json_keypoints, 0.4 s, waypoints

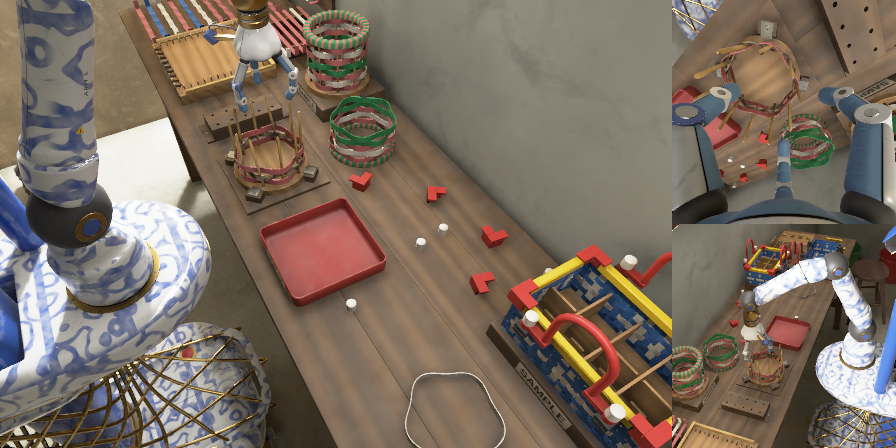R 455 207 185, 0 0 -100, 91 40 0, 93, tips 0 -61 147, 45 26 147, -44 25 147. Base. Camera 195 -593 757, 29 56 -77, 88 -48 -1
{"arm": {"points": [455.3, 208.0, 304.6, 403.4, 184.6, 184.8, 506.8, 230.3, 184.5], "thumb": [0.0, -61.2, 146.8], "index": [44.6, 25.6, 146.6], "middle": [-44.1, 25.3, 146.8]}, "base": [0.0, 0.0, 0.000]}

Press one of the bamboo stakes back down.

{"arm": {"points": [459.8, 223.5, 303.2, 422.7, 206.7, 183.3, 496.8, 239.5, 183.2], "thumb": [0.0, -45.8, 146.8], "index": [28.9, 16.3, 146.6], "middle": [-27.5, 15.9, 146.8]}, "base": [-0.2, 0.0, 0.000]}
